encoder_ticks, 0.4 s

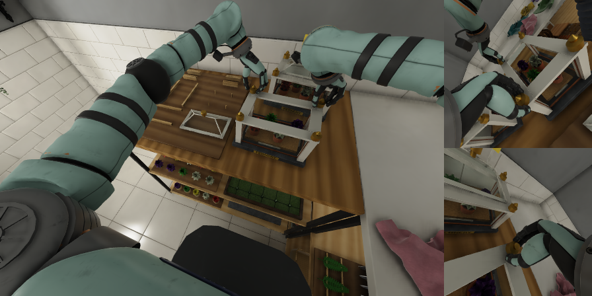R joints 105 35 -87 73 113 -124 160, 620 -118 150, 0 0 -100, 52 -85 1, 26, tips 12 20 104, 18 59 105, 4 59 105. L joints 92 35 -59 42 145 -101 -41, 635 105 150, 1 0 -100, 11 99 0, 26, tips 13 -20 104, 19 -59 106, 6 -59 106. Torso joints 205. Base. Head 20 47. Camera 158 28 493, 50 23 -83, 34 -94 -6
3247,2442,1064,2878,3328,640,3870,26,12,20,104,18,59,105,4,59,105,3093,2445,1379,2522,3699,897,1584,26,13,-20,104,19,-59,106,6,-59,106,205,0,0,2048,2277,2582

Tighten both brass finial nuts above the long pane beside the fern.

3191,2509,1136,2990,3179,742,3656,18,12,24,104,18,55,105,4,55,105,3037,2525,1401,2725,3530,1085,1794,5,13,-25,104,20,-53,106,6,-53,106,206,0,0,2048,2275,2582
